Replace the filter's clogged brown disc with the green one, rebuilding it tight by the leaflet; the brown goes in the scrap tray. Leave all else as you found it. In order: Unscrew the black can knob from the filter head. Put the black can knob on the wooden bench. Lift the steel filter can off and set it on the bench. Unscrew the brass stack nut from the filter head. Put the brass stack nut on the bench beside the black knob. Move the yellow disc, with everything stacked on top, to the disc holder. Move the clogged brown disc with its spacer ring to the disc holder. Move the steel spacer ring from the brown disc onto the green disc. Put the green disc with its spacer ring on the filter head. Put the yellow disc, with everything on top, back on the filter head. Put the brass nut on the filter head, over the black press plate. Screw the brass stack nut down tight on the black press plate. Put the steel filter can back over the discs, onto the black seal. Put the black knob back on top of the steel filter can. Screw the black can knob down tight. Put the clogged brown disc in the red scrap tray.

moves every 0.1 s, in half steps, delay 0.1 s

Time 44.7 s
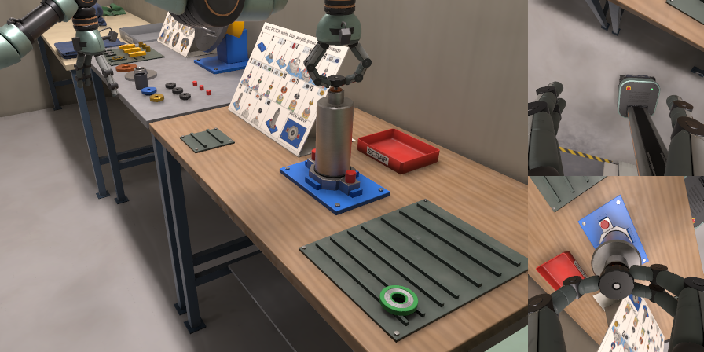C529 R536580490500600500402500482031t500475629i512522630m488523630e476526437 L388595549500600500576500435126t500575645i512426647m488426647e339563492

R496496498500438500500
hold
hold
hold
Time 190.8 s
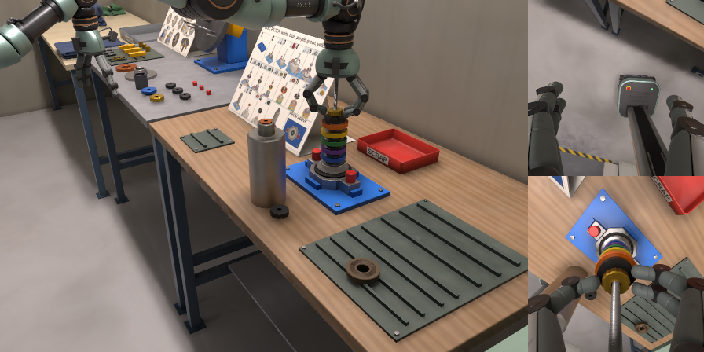C529 R536597490500600500599500488035t500473629i512525631m488526630e476523439 L388595549500600500576500435126t500575645i512426647m488426647e339563492

R495496496500388500500
R497496495500386500500
R497498495500386500500
R498496497500388500500
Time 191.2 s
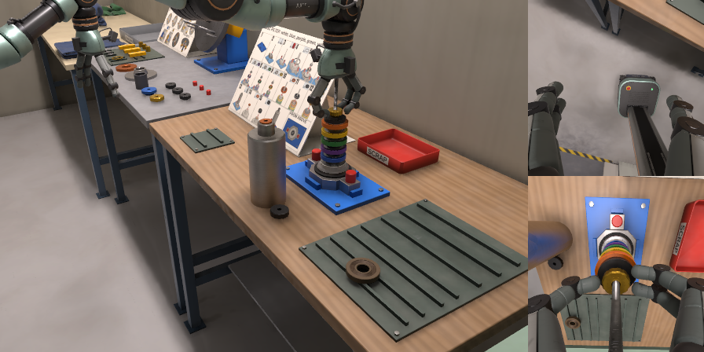C529 R535597490500600500576500564035t500473629i512525631m488526630e476524439 L388595549500600500576500435126t500575645i512426647m488426647e339563492

R498496497500390500500
R496496498500388500500
R495498496500388500500
R495498496500386500500
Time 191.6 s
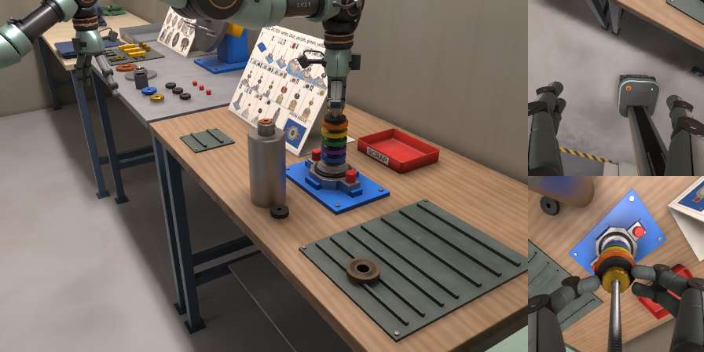C529 R536597490500600500505500600035t500473629i512525631m488526630e476523439 L388595549500600500576500435126t500575645i512426647m488426647e339563492

R498496497500390500500
R498496497500388500500
R498496497500386500500
R495498496500388500500
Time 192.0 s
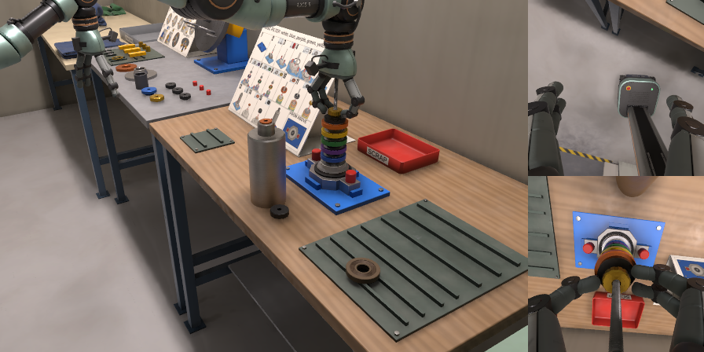C529 R536597490500600500430500571035t500473629i512525631m488526630e476523439 L388595549500600500576500435126t500575645i512426647m488426647e339563492

R496496498500386500500
R496496498500388500500
R496496498500388500500
R495498496500394500500
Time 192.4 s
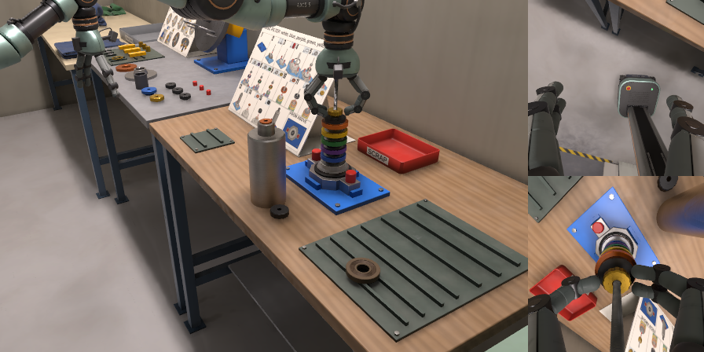C529 R536597490500600500400500497035t500473629i512525631m488526630e476523439 L388595549500600500576500435126t500575645i512426647m488426647e339563492

R496498498500434500500
R496496498500474500500
hold
hold
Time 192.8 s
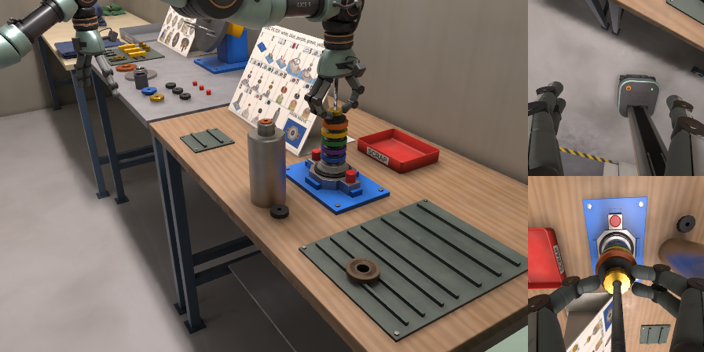C529 R536597490500600500414500449035t500473629i512525631m488526630e476523439 L388595549500600500576500435126t500575645i512426647m488426647e339563492

Rt500506500i500496500m500496500
Rt500507500i500495500m500495500
R497498495502502499500i500495500
R497498495500504500500t500498500i500495500m500495500
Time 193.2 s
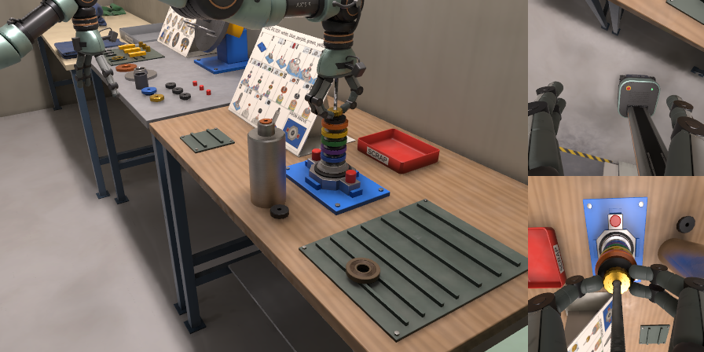C529 R536597490500600500414500449027t500478630i512522631m488522630e476523439 L388595549500600500576500435126t500575645i512426647m488426647e339563492

R495498496500514500500i500500499m500495501
R496496498500530500500t500506496i500495497m500495498
R496496498500564500500t500514492i500489494m500490494
R498496497500594500500t500512494i500490496m500492495
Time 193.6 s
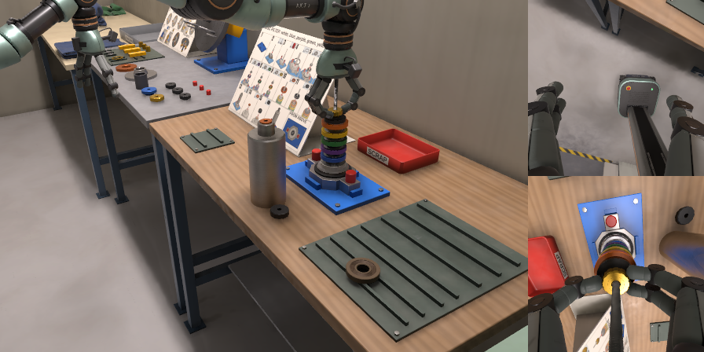C529 R536597490500600500407500464024t500478629i512519630m488519631e476523439 L388595549500600500576500435126t500575645i512426647m488426647e339563492

R498496497502610499500
R497494495502612499500t500511495i500490496m500491496
R495494496500614500500t500513494i500489495m500490495
R496496498500612500500t500514493i500488495m500489495
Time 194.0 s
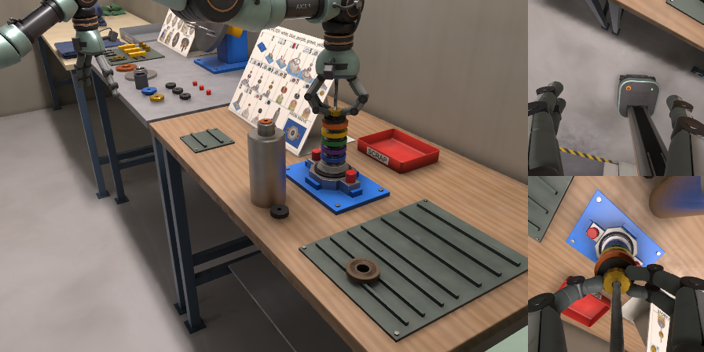C529 R536597490500600500409500541022t500479628i512518629m488518630e476524438 L388595549500600500576500435126t500575645i512426647m488426647e339563492

R496496498500614500500t500516492i500486494m500486494
R495494496500614500500m500487494
R495496496500612500500t500515493i500487495m500488495
R496496498500614500500t500514493i500488495m500489495
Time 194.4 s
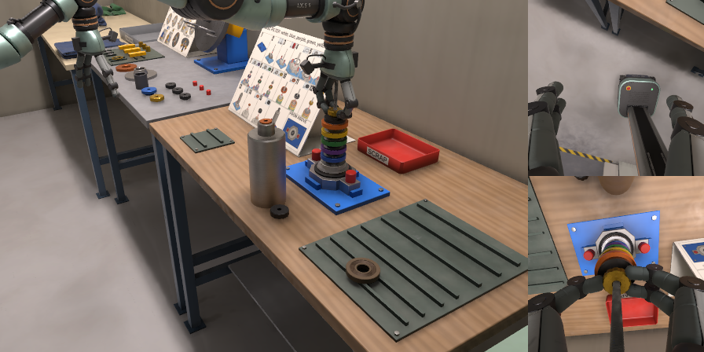C529 R536597490500600500468500595022t500479629i512518630m488518630e476523439 L388595549500600500576500435126t500575645i512426647m488426647e339563492

R496496498500612500500t500512494i500489495m500490495
R496496498500614500500i500490496m500491496
R496496498499614498500t500511495
R496496498499612498500
